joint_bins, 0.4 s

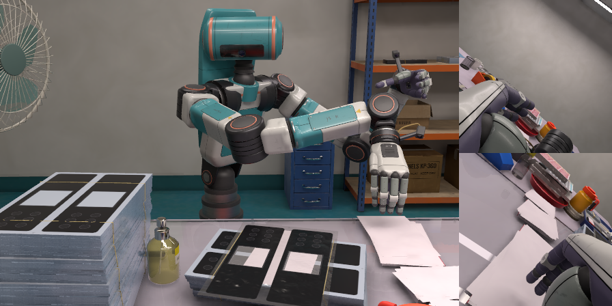R joints 96 22 -68 69 33 -103 84, 755 -191 51, 5 -5 -100, 63 -77 7, 52, tips 16 -4 122, 22 67 123, 4 60 123, -13 66 122, -28 64 108. L joints 64 26 -13 105 84 -56 58, 623 54 286, -10 -99 -8, -98 11 -19, 93, tips 15 10 122, 21 -103 119, 4 -105 123, -13 -106 119, -28 -102 98. Torso joints 164. Camera 1202 -1117 428, -69 67 -25, 70 72 -1

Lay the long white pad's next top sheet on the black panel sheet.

126 128 123 139 120 123 136 134 128 128 128 127 125 127 128 128 128 128 125 127 128 129 128 128 128 128 128 128 128 128 255 128 128 128 128 128 128 128 128 128 128 128 128 128 128 128 128
